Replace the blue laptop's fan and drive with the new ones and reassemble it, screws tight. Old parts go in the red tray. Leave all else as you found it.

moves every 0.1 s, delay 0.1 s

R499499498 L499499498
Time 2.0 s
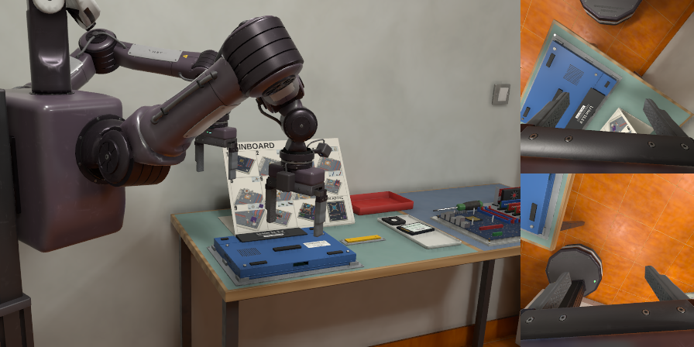C514 R520592507500600500577500436110e501504436 L472586590500600500423500564110e397507590

B501497501
R500499499 B504490503
B509481506
L502501501 B514472509
B517463512
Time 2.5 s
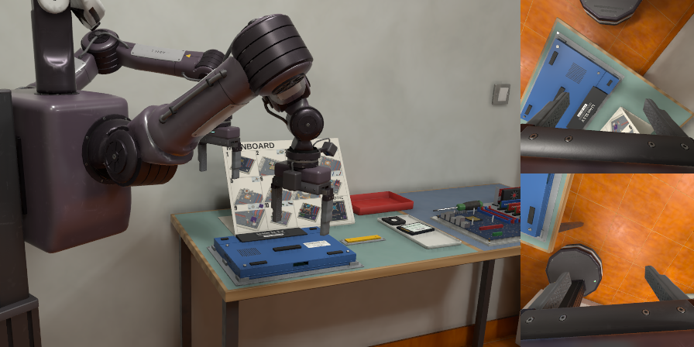C514 R525592507500600500578500437110e506504436 L476586590500600500422501563110e401507589

B520456515
B523451516
B525447517
B525445518
B525445519
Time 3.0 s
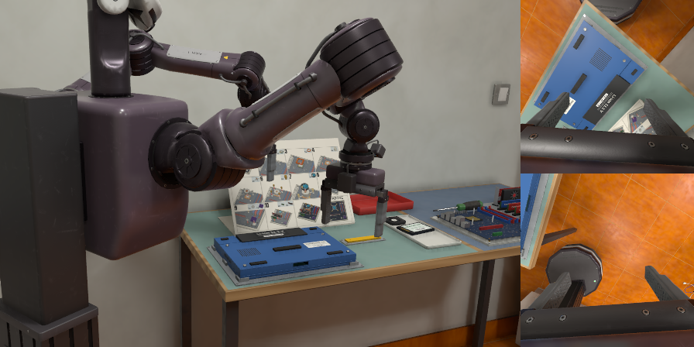C514 R554592508500600500582500442110e536504436 L499586587500600500418500558110e422507583

B525447518
B524450517
B522454515
B519459513
B515467511
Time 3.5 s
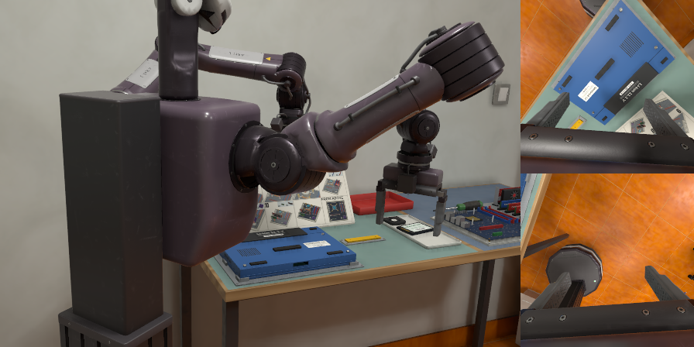C514 R583593511500600500585500448110e570504438 L523586587500600500415500552110e446507577

B511475509
B507484505
B503493502
B502496504
B505492511
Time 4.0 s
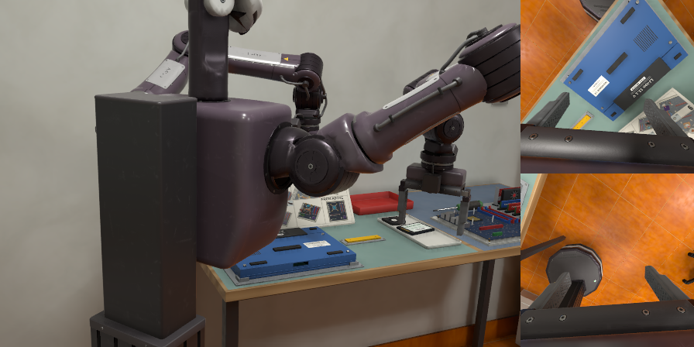C514 R592592512500600500586500450110e585504439 L531586587500600500414500550110e456507575

B510484520
B514477528
B518470535
B521464542
B525459549
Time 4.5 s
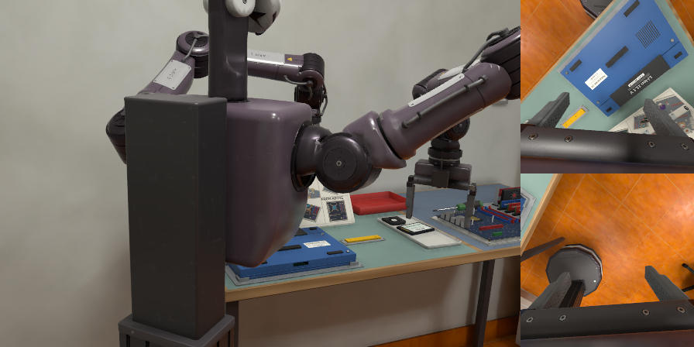C514 R602593525500600500591500459110e599504450 L533586593500600500409500541110e460507574

B528455555
B531452560
B532449564
B534446567
B536444569
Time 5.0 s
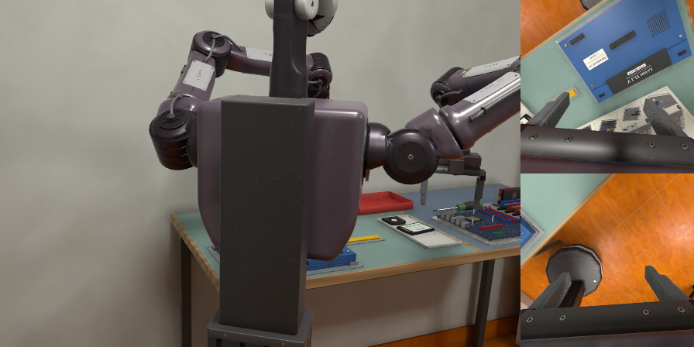C514 R618592557500600500598500480110e631504481 L536586607500600500402500519110e469507572

B537443570
B537444570
B536445569
B535446568
B533447565
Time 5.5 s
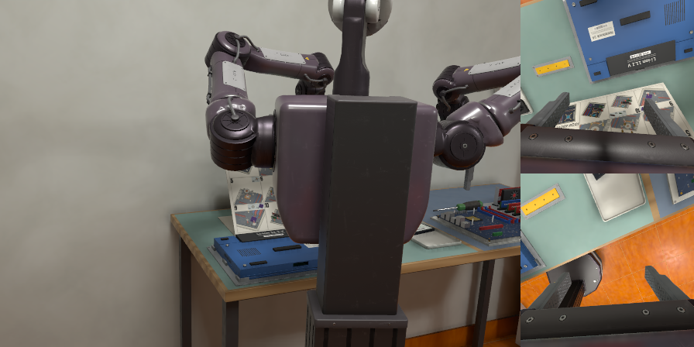C514 R628593602500600500599500510110e664504539 L534586626500600500401500490110e482507573

B531450561
L500499498 B528455556
B525459551
B522464545
B519469538
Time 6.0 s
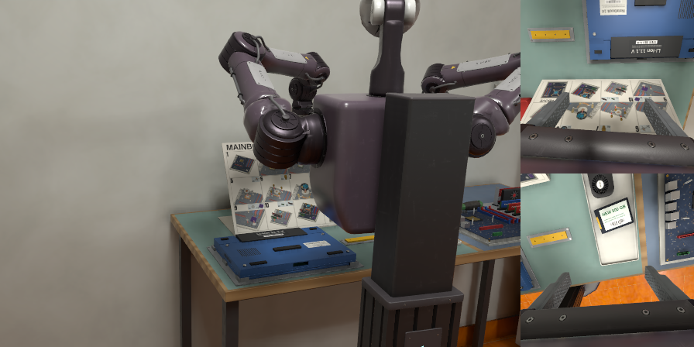C514 R627593632500600500596500529110e674504574 L530586638500600500404500470110e488507575

B515475530
B511482522
B507489514
B502495506
hold
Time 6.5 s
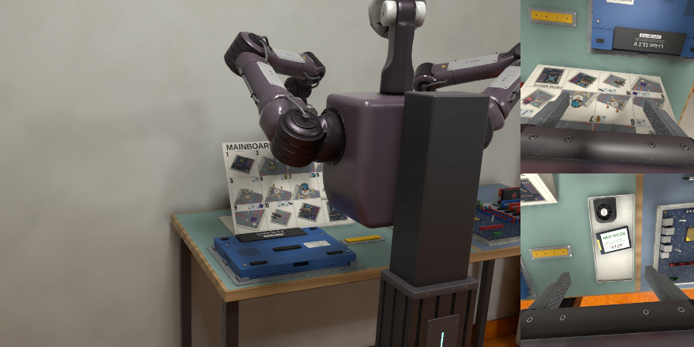C514 R624593647500600500592500538110e677504596 L528586643500600500408500462110e492507577

hold
hold
hold
hold
hold
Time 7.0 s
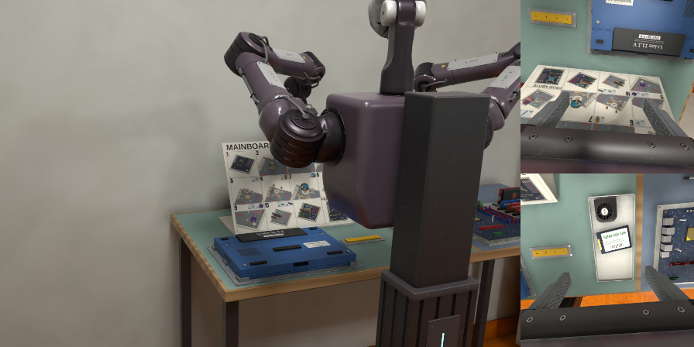C514 R624593646500600500593500538110e677504596 L528586643500600500408500462110e492507577

hold
hold
R499498498 L499498498
R500493499e498493503 L500494499e503495502
R500486499e498485503 L500486499e502487502
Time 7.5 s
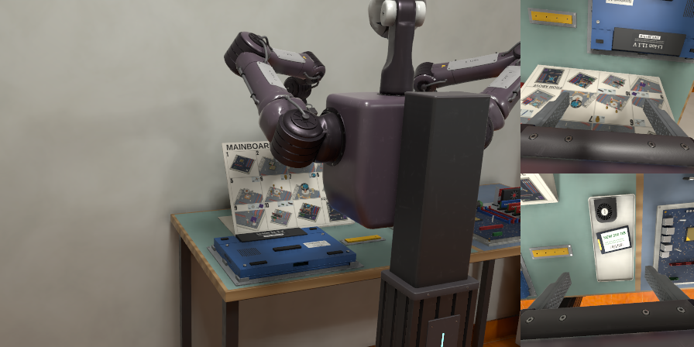C514 R624592646500600500592500538110e677504596 L528586643500600500408500462110e492507577

R500479499e498479502 L499479498e502481502
R499475498e498477501 L499475498e503479501
R499473498e497477501 L499474498e504479501
R500477498e498479502 L499478498e503481502
R500479499e498479502 L500479499e503481502
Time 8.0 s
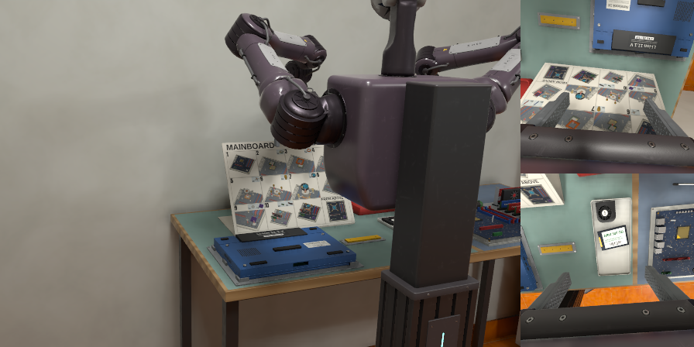C514 R624579646500600500592500538110e677494595 L528573643500600500408500462110e493496576

R500480499e498479503 L500480499e502481502
R500480498e498479503 L500480498e502481502
R499479498e498479502 L499480498e502481502
R499480498e498480503 L499480498e502482502
R499481498e498480503 L499481498e502482502
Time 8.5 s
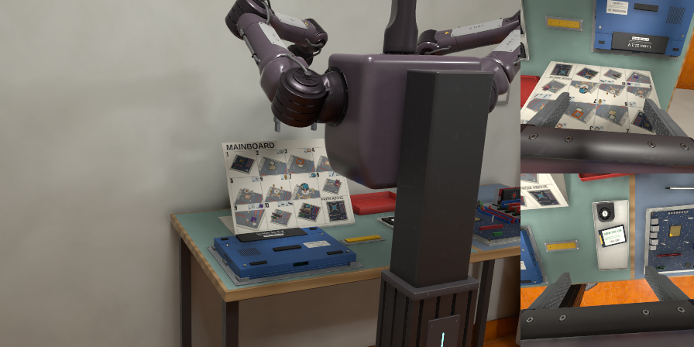C514 R624568646500600500592500538110e677482595 L528562643500600500408500462110e493485576

R500486498e498481504 L499486498e501484503
R500492499e498488504 L499493499e501491503
hold
hold
L500498498
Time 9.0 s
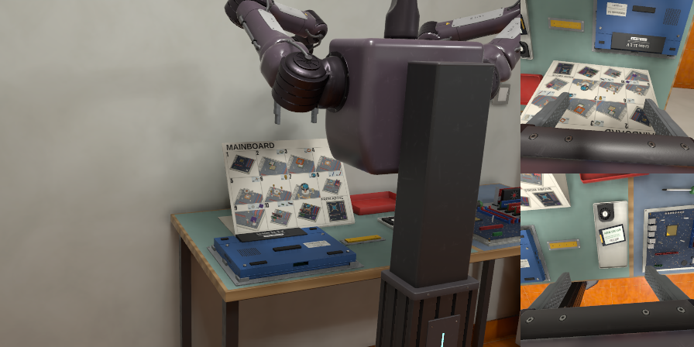C514 R624564646500600500592500538110e677475596 L528558643500600500408500462110e492478577

hold
R499499497500500500464 L499499497500500500460
R499499498 L496503494501503500460
L492509490502506499460e487499493
L486517484503511498460
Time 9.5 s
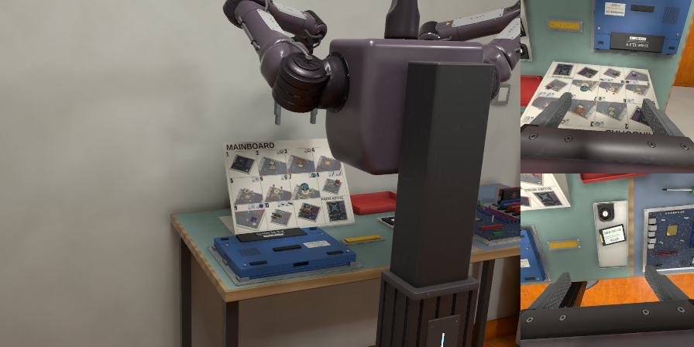C514 R624564646500600500593500538106e677475596 L527559641500600501406500465097e491478576

L480524477505516498460
L477528473506519497460
L476530471506520497460
L476531470506521497460
L477531470505521497468e468514472
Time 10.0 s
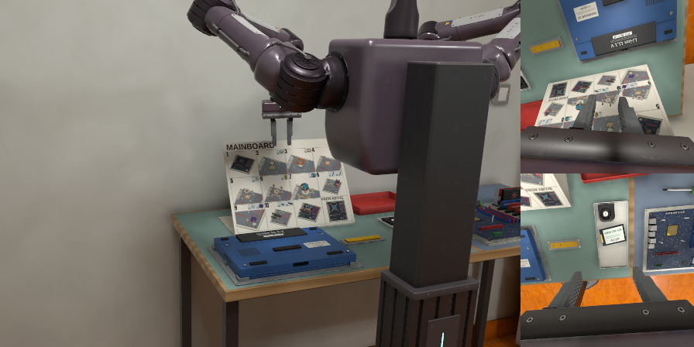C514 R624564646500600500592500538074e677475596 L516574628506599510400507498025e472482564

L477531470505521497500e471515470
L477531471506521497500e470521468
L476531470506521497500e470529465
L476531470506521497500e471538462
R500499498 L476531470506521497500e476541460
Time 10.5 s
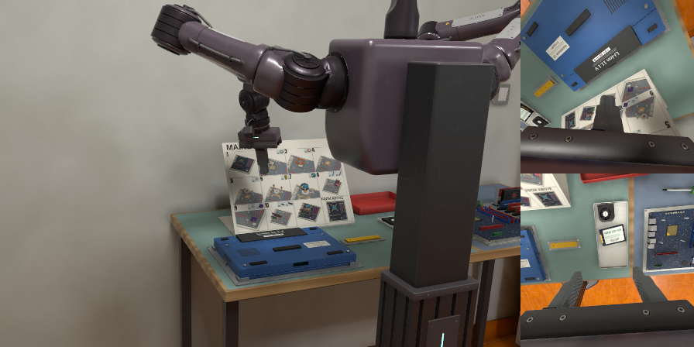C514 R624564646500600500593501538074e677475596 L503593610518597517410510542000e452499540

L476531470506521498500e481538457
L477531470506521498500e488535458
L478531470506521497500e493529459
L477531470507521497500e498521462
L477531470507521498500e501518468
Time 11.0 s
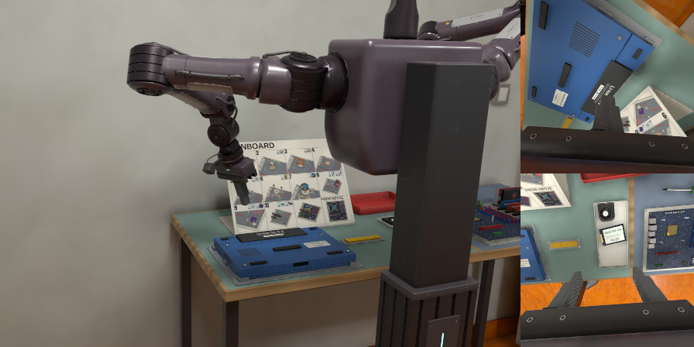C514 R624563646500600500593500538074e677476596 L491609595529594518431507572000e446514520

L478530471506521498500
L479527473505519498500
L484521479504515498500
L490514486503510499500
L495508492502506500500
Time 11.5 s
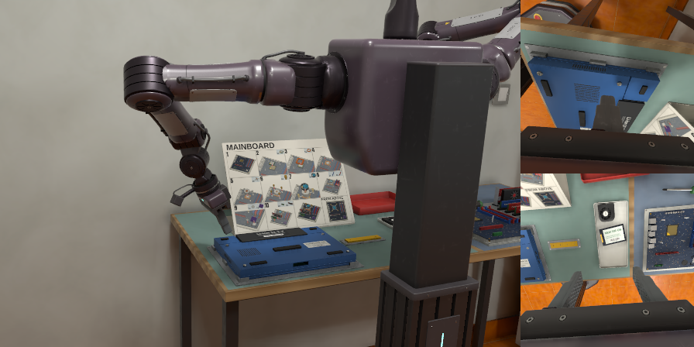C514 R624563646500600500593500538074e677475596 L481624581539591516459501591000e447520506

L498502497
L500499499
hold
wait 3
R501499498 L501498499
hold
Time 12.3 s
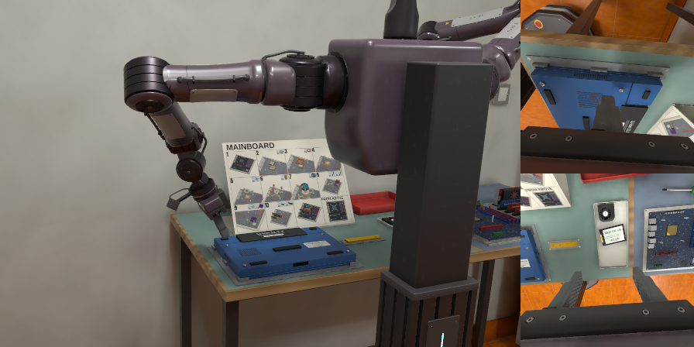C514 R624563646500600500593500538074e677475596 L480625579539591516462500593000e448521506

R501499498
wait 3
R501500499
R502501500500501501500
R503502500500502503500
R505504500500502504500
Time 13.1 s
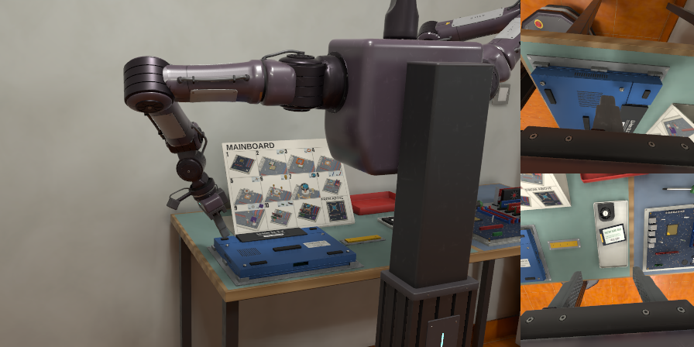C514 R624564646499600499593501537074e678476596 L480625579539591516462500593000e448521505

R506506500499503504500
R505507501499504505500
R505509501499504507500
R504511500499504508500
R503514500498504508500
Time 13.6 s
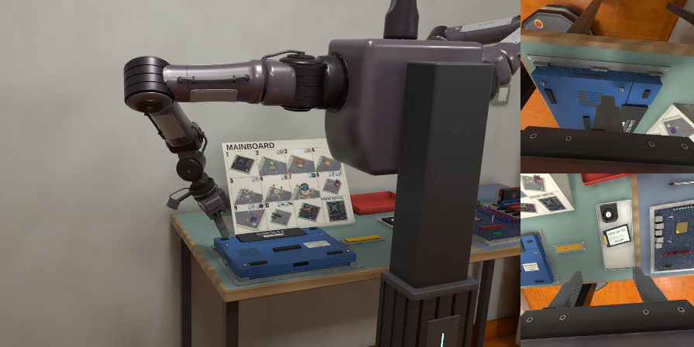C514 R626567647489599498594511532074e684483594 L480625579539591516462500593000e448521505

R501517499497504509500
R498520498497503510500e513531500
R494522497497503511500e512537501
R490525496496503511500e510538502
R484526495496501511500e506539505
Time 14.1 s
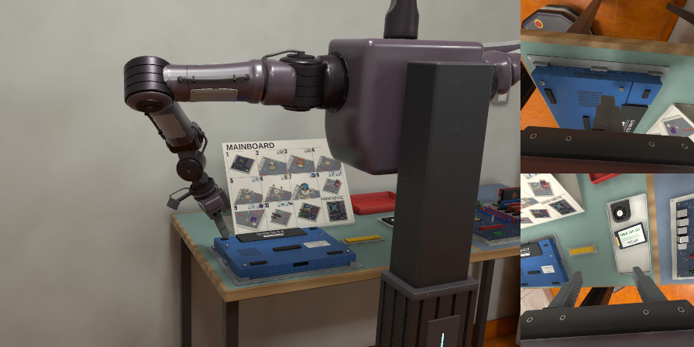C514 R625578647471595493592530524074e692500593 L480625579539591516462500593000e448521506

R478527494496500512500e503543506
R472528492496498512500e500546508
R466528492496497512500e495548512
R461528491496495512500e490549513
R454526491497493512500e484546518
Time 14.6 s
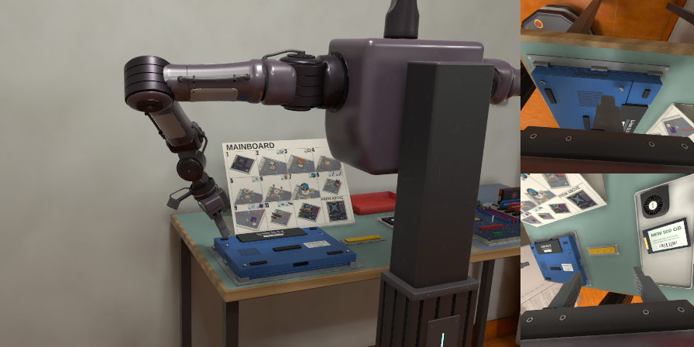C514 R612594643451585484583552521074e692523597 L480625579539591516462500593000e448521506

R449524490497491511500e478544521
R444521488498490510500e472541524
R441519485499488508500e466537526
R439516482501486507500e461532527
R438514479502484507500e457526528
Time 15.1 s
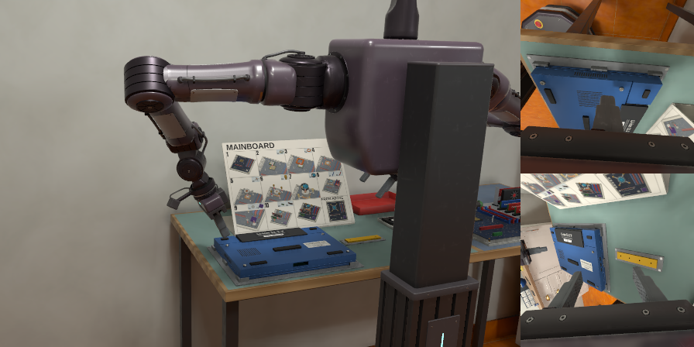C514 R583607637440573468566568531074e679547608 L480625579539591516462500593000e448521505

R439511476503482506500e454519529
R441509473505481504500e450514529
R445508471506480502500e448508527
R450508470508479501500e446502524
R456507471510479500500e446496521
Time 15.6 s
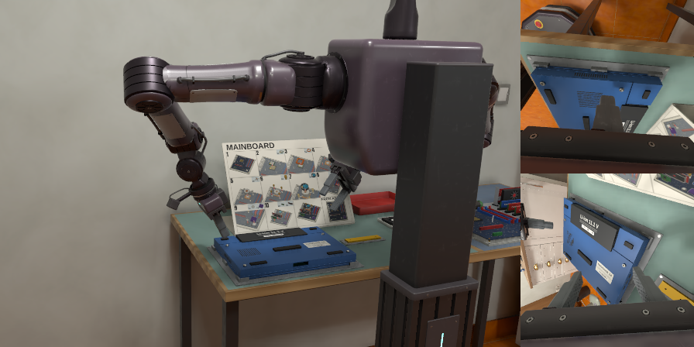C514 R549614622447570452544571555074e652556623 L480625579539591516462500593000e448521505

R462507472511479499500e447492518
R467508475512479498500e447488515
R473508479513480498500e449484512
R478508483514481497500e452481508
R483508488515481497500e454480505
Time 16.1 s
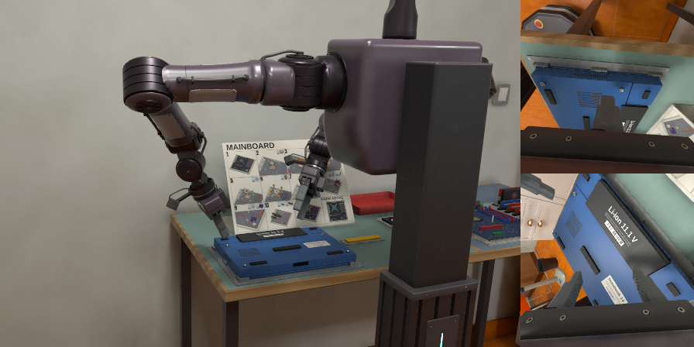C514 R528619607469582451516555582074e622551631 L480625579539591516462500593000e448521505

R486508493515482497500e456479502
R489507497515483496500e459479498
R491506500515484496500e462478496
R493504503514486497500e467480495
R494503507514488497500e470483493
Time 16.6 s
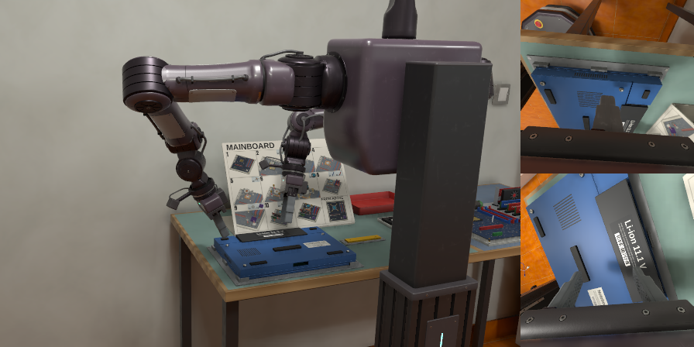C514 R520623603489595469488529595074e599540631 L480625579539591516462500593000e448521505

R496502508513489497500e472484492
R497501508512490497500e476484492
R497500509510491498500e481487493
R497499508509493498500e482490492
R498498506507495498500e486492493 Le501502502
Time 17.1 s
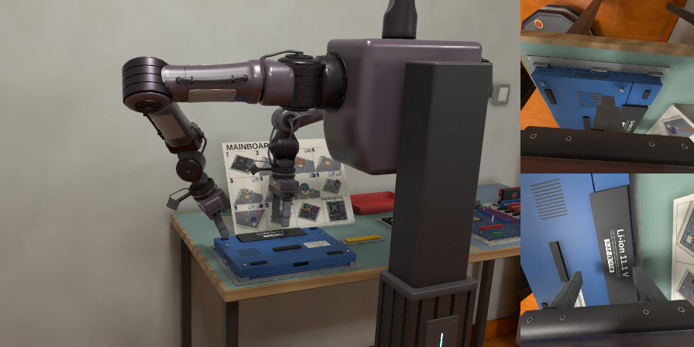C514 R517625608498600491468508595074e587531627 L480625579539591516462500593000e448521505

R499498505505496499500e490494495
R500499503503497499500
R501499501502499500500
hold
hold
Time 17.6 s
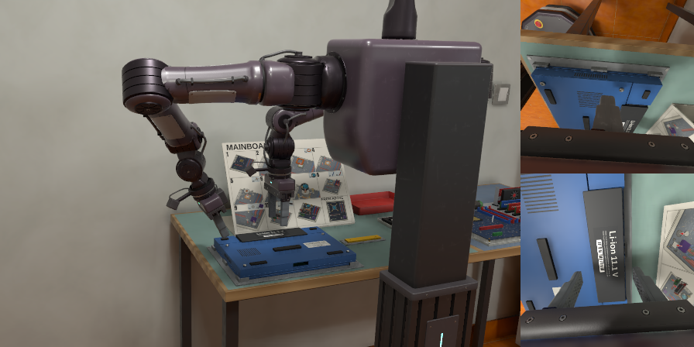C514 R515624610500600500462500593074e583528624 L480625579539591516462500593000e448521505

hold
hold
R497504499 L509499502
R493509498 L519499506
R492514497 L529500512
R493518497 L536501515
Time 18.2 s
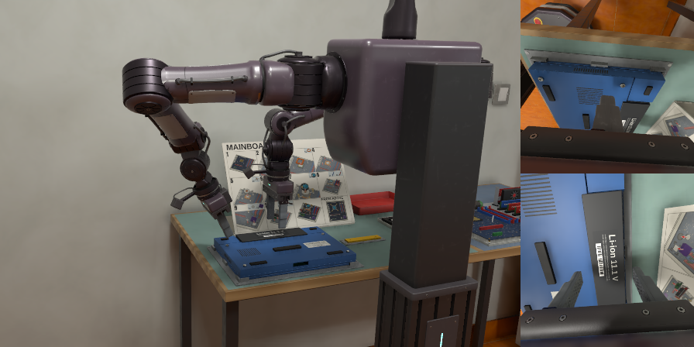C514 R514627610500600500462500593074e581529623 L484625581539591516462500593000e447521507

R496516498 L535507513
R500512499 L528513510
R501507500 L515516505
R501504499500500500460 L505515501
R501501498500500500460 L501514499
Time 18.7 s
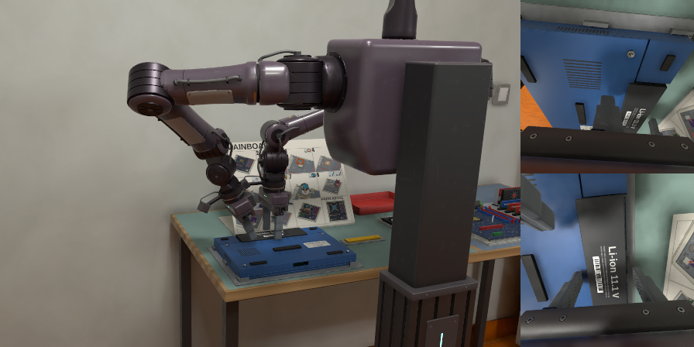C514 R511634609500600500462500593074e578534619 L498631588539591516462500593000e446524521

R501499499500500500460 L501511499
L501506499
R502500500
R501500500500500500460
R502500499500500500490
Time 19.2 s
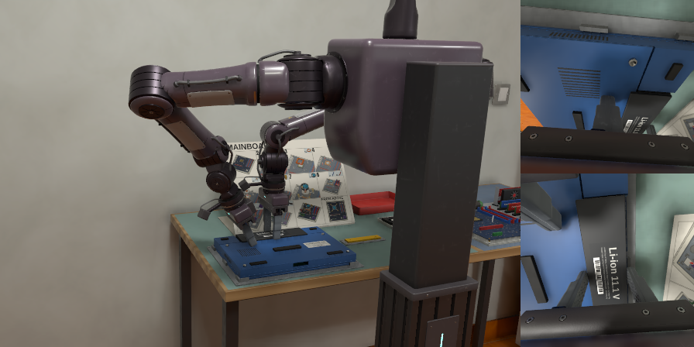C514 R511635609500600500462500593058e577534619 L498634588539590516462500593000e446526522

R502500499500500500490
R502500499500500500490
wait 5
R502498499
R502496499
R502494499
R502491499
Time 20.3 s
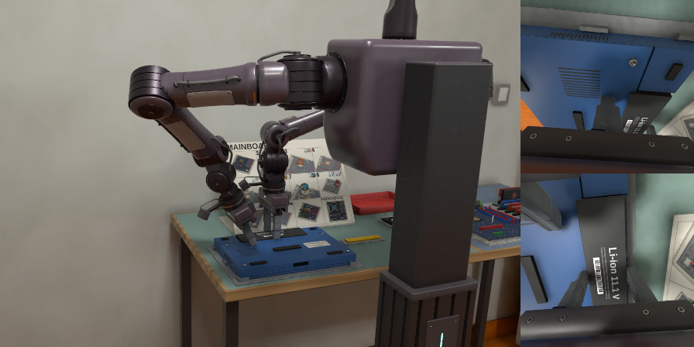C514 R511635609500600500462500593057e578534619 L498634588540590516462500593000e446526522

R502483499
R505476500
R519476500
R536483500e529487521 L501504499
R546490500 L501496500e500497503
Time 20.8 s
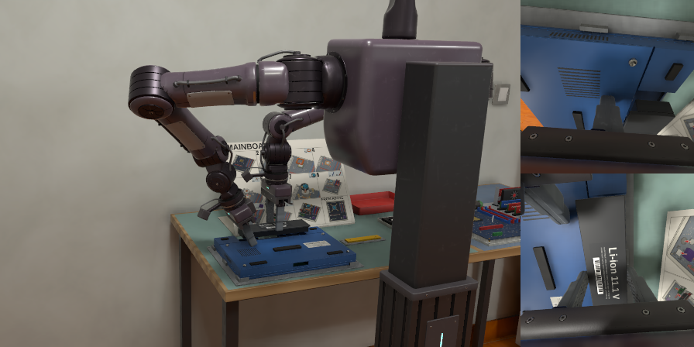C514 R515627609500600500462500593057e582530623 L499634588540590516463500593000e446526522

R552496499 L501488499499501500514e499492499
R553498498 L499482498500509500500
R554498497 L497482496500519500500
R553498497 L497488496500529500500
R553499498e545496507 L497495496500535501500
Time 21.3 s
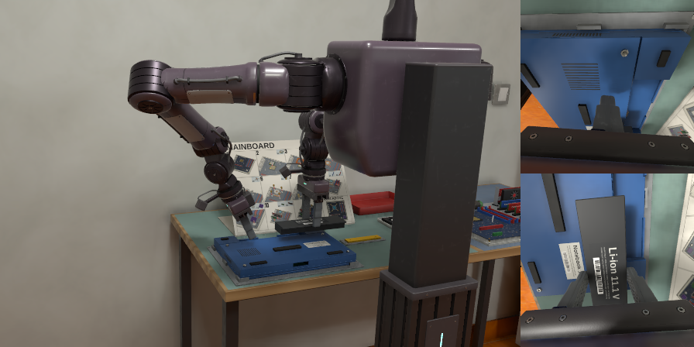C514 R542625610500600500462500593057e605527635 L498628587542590510476500597000e446522523

R553500500e546494504 L496498496500538500500
R553500499e548494501 L495499496500538500500e507499536
R553499498e550495497 L495500496500538500500e510501535
R552499498e551495493 L495499495500538500500e513496537
R549503498e548496490 L493499496500538501500
